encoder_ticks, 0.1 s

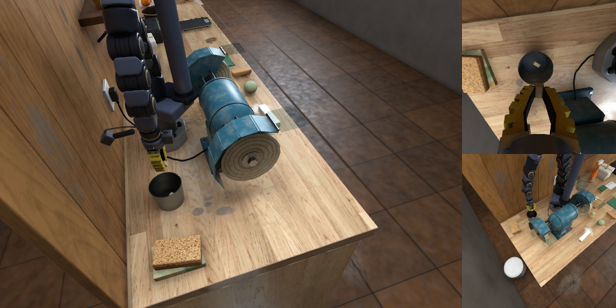R joints -43 7 -4 33 13 10 93, 208 194 160, -5 -8 -100, -85 -52 9, 11. Camera 526 600 630, -61 -38 -70, -47 88 -7
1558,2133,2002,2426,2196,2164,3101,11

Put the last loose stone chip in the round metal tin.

1570,2156,2016,2438,2189,2116,3077,10
